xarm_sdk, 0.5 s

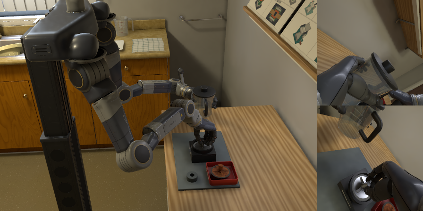R 482 -30 89, 0 0 -100, 87 50 0, 6, tips 15 35 124, 21 61 126, 4 51 124, -13 51 122, -28 53 109. L 515 149 177, 1 -100 0, -100 -1 0, 90, tips 14 8 124, 20 -102 125, 3 -93 126, -12 -94 121, -29 -105 102. Base. Camera 272 -1165 929, 2 87 -50, 100 -5 -4
right.set_servo_cartesian([482.5, -29.9, 89.4, -179.8, 0.1, 119.9])
right.set_gripper_position(54)
right.move_thumb(14.9, 35.3, 124.0)
right.move_index(21.4, 61.2, 125.6)
right.move_middle(3.8, 51.5, 124.2)
right.move_ring(-12.8, 51.4, 121.6)
right.move_little(-27.9, 53.5, 108.8)
left.set_servo_cartesian([514.6, 149.1, 176.7, 63.7, -89.8, 27.1])
left.set_gripper_position(801)
left.move_thumb(14.1, 8.3, 124.0)
left.move_index(20.2, -101.7, 124.7)
left.move_middle(3.0, -92.6, 126.3)
left.move_ring(-12.5, -94.3, 121.4)
left.move_little(-28.6, -104.7, 102.0)
base.move(0.0, 0.0, 0.0)

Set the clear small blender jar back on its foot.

right.set_servo_cartesian([482.6, -30.4, 88.7, -179.8, 0.0, 119.9])
right.set_gripper_position(130)
right.move_thumb(14.5, 30.4, 124.0)
right.move_index(21.4, 66.3, 125.4)
right.move_middle(3.8, 56.9, 124.6)
right.move_ring(-12.8, 56.9, 121.6)
right.move_little(-27.9, 59.1, 108.8)
left.set_servo_cartesian([514.4, 149.0, 177.2, 67.6, -89.8, 23.1])
left.set_gripper_position(670)
left.move_thumb(15.4, -6.0, 126.8)
left.move_index(20.1, -93.5, 126.7)
left.move_middle(4.4, -83.3, 126.0)
left.move_ring(-12.5, -94.1, 121.4)
left.move_little(-28.6, -104.7, 102.4)
base.move(0.1, 0.0, 0.0)
